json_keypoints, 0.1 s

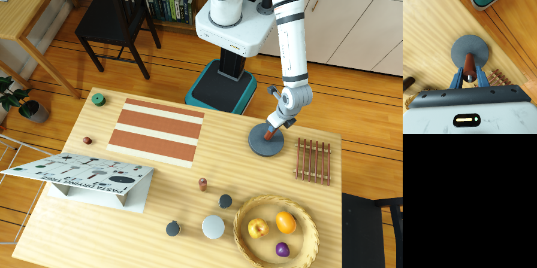R 477 440 913, 0 0 -100, -91 42 0, 30. Base. Camera 924 383 1719, -32 -20 -93, -50 87 -2
{"arm": {"points": [476.6, 439.7, 1032.6, 499.0, 429.2, 912.5, 454.1, 450.1, 912.6]}, "base": [0.0, 0.0, 0.000]}

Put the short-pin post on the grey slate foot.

{"arm": {"points": [476.8, 439.7, 1032.3, 505.9, 426.2, 912.3, 447.4, 453.3, 912.3]}}
